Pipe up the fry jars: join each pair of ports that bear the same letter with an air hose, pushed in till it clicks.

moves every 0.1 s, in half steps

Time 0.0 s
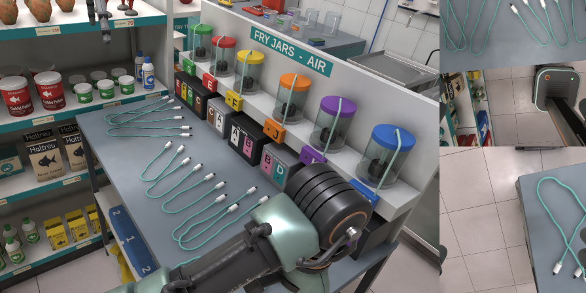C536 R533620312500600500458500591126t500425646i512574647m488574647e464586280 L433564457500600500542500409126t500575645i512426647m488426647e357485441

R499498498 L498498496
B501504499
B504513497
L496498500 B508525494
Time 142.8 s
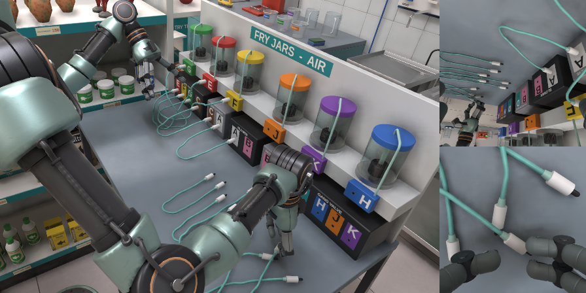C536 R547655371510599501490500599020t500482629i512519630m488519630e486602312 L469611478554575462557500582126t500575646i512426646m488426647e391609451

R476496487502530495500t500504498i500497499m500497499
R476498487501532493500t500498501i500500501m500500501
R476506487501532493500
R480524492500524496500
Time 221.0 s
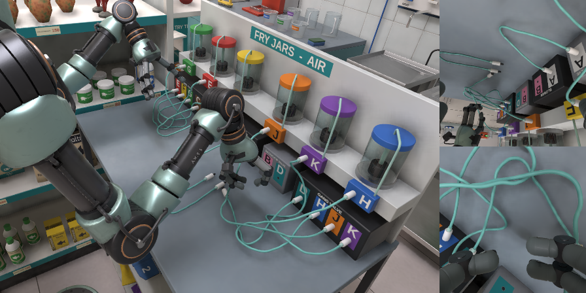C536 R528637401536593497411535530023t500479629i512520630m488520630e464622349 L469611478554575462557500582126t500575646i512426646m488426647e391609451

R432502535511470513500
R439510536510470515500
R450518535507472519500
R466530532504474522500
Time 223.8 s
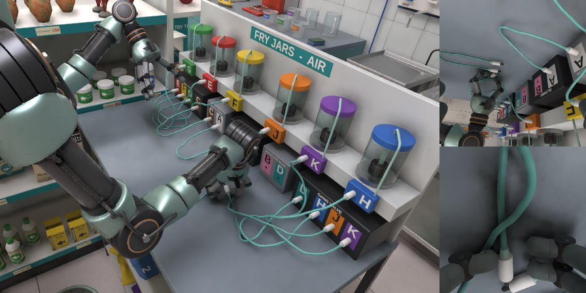C536 R518665420493597521404499472023t500479630i512520630m488520630e467620351 L469611478554575462557500582126t500575646i512426646m488426647e391609451

R495500504514500507500
R495502504514500507500
R495502503
hold
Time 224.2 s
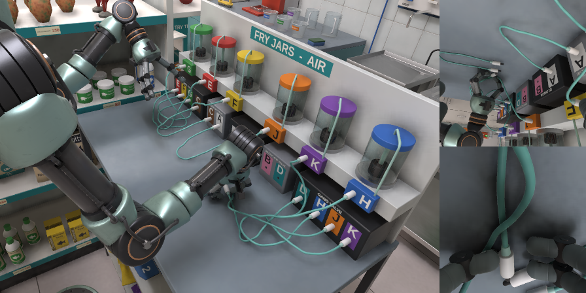C536 R517664421490595529404499472023t500480630i512520630m488520630e468620347 L469611478554575462557500582126t500575646i512426646m488426647e391609451

hold
hold
hold
Rt500504500i500495500m500495500
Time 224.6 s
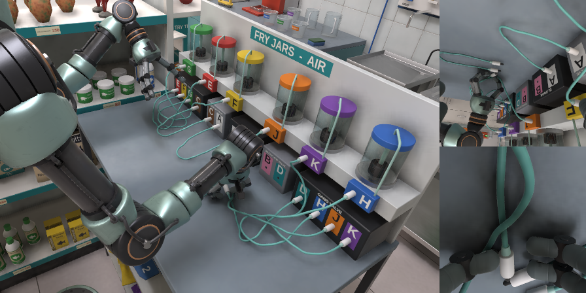C536 R517664421490595529404499472022t500480629i512519630m488519630e468620347 L469611478554575462557500582126t500575646i512426646m488426647e391609451

hold
Rt500504500i500495500m500495500
Rt500498500i500495500m500495500
Ri500495500m500495500
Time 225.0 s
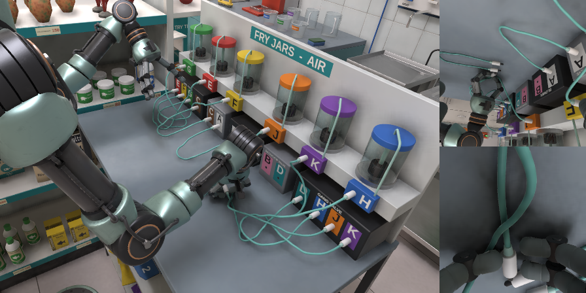C536 R517665421490595529404498471014t500482629i512513630m488513631e468620347 L469611478554575462557500582126t500575646i512426646m488426647e391609451

Ri500495500m500495500
Ri500495500m500495500
Ri500495500m500495500
Ri500495500m500495500
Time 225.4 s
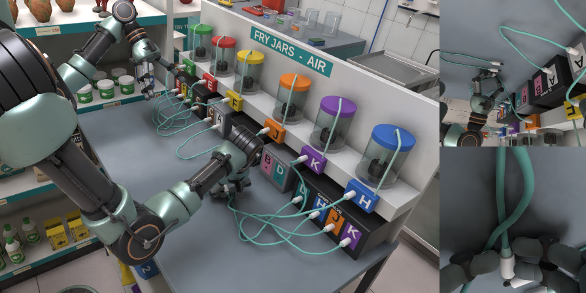C536 R517665421490595529404498471009t500480629i512507631m488507631e468620347 L469611478554575462557500582126t500575646i512426646m488426647e391609451

Ri500495500m500495500
Ri500495500m500498500
Ri500495500m500500499
Rt500510497i500496497m500494496
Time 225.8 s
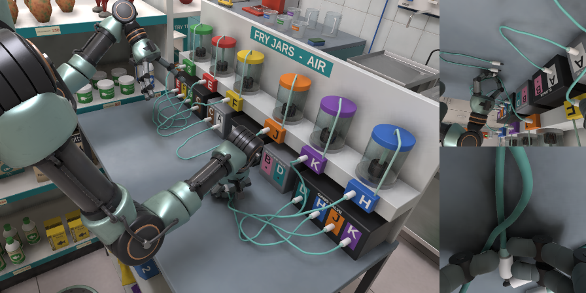C536 R517665421490595529404498471007t500480629i512503631m488505631e468620347 L469611478554575462557500582126t500575646i512426646m488426647e391609451

Rt500516493i500491493m500489493
Rt500521488i500488490m500485490
R497500499500500500500i500487491m500484490
R499492498500504500500t500520488
